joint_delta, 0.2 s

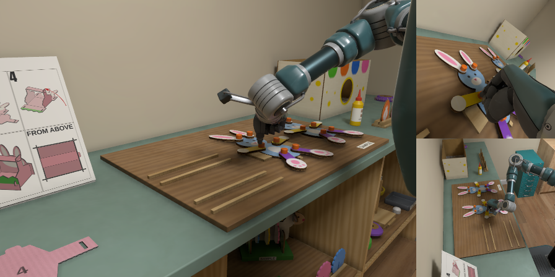R joints 99 47 -125 118 -141 101 -40, 521 -267 49, 25 -24 -94, 46 -82 33, 0, tips 21 44 80, 17 48 124, 6 44 75, -10 40 66, -23 39 60. Torso joints 620. Base. Camera 20 417 312, 69 -67 -30, -69 -72 1

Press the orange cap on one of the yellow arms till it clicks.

R511512502507511497486500t501501501i499505501m500500500r500500500l500500500 B500500500
